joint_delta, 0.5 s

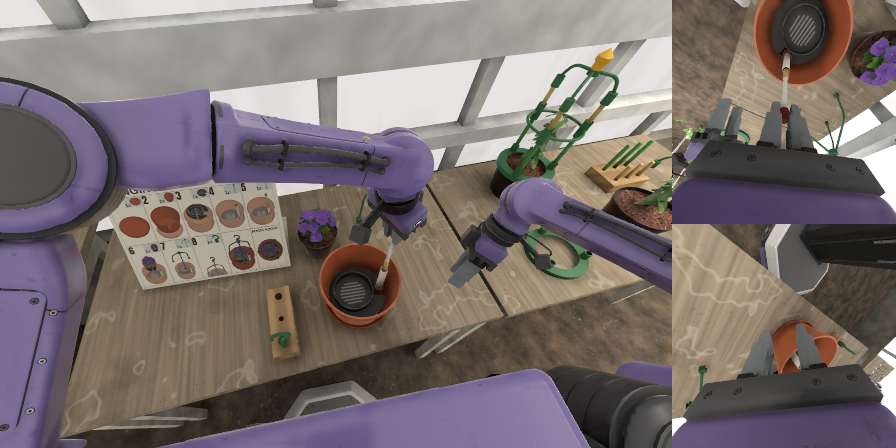R joints 109 96 59 123 -44 -96 4, 336 -323 189, -18 39 -90, -72 57 39, 34. L joints 128 -11 65 86 -32 -65 33, 399 -179 297, 9 -18 -98, 90 43 0, 13. Torso joints 757. Base. Head -10 54. Camera 122 -13 743, 58 -10 -81, -17 -99 0

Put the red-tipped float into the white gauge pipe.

R501501502501503496502500 L442465445506425590500498 T498 B500500500
